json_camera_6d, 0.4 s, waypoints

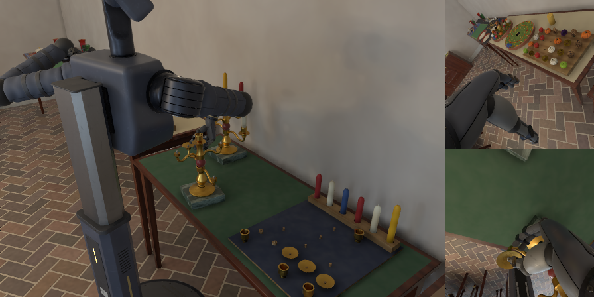R -127 -20 1610, -78 62 -8, 53 73 43, 17, tips 15 31 125, 24 62 125, 7 63 125, -10 41 62, -21 39 56. L -630 -277 1616, 3 89 45, 19 44 -88, 96, tips 15 12 123, 21 -106 124, 4 -106 125, -13 -107 122, -28 -104 102. Camera 889, -3 -89 -45
{"right": {"position": [-0.127, -0.020, 1.610], "rotation": [-0.324, -0.298, 0.898, 0.529, 0.730, 0.433], "gripper": 0.017, "thumb": [0.015, 0.031, 0.125], "index": [0.024, 0.062, 0.125], "middle": [0.007, 0.063, 0.125], "ring": [-0.010, 0.041, 0.062], "little": [-0.021, 0.039, 0.056]}, "left": {"position": [-0.630, -0.277, 1.616], "rotation": [0.982, -0.108, 0.155, 0.187, 0.440, -0.879], "gripper": 0.096, "thumb": [0.015, 0.012, 0.123], "index": [0.021, -0.106, 0.124], "middle": [0.004, -0.106, 0.125], "ring": [-0.013, -0.107, 0.122], "little": [-0.028, -0.104, 0.102]}}

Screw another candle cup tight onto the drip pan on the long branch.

{"right": {"position": [-0.019, -0.076, 1.581], "rotation": [-0.473, -0.289, 0.833, 0.527, 0.665, 0.530], "gripper": 0.052, "thumb": [0.015, 0.013, 0.125], "index": [0.024, 0.080, 0.125], "middle": [0.006, 0.081, 0.125], "ring": [-0.010, 0.040, 0.067], "little": [-0.022, 0.039, 0.059]}, "left": {"position": [-0.630, -0.277, 1.615], "rotation": [0.982, -0.108, 0.155, 0.187, 0.440, -0.878], "gripper": 0.096, "thumb": [0.015, 0.012, 0.123], "index": [0.021, -0.106, 0.124], "middle": [0.004, -0.106, 0.125], "ring": [-0.013, -0.107, 0.122], "little": [-0.028, -0.104, 0.102]}}
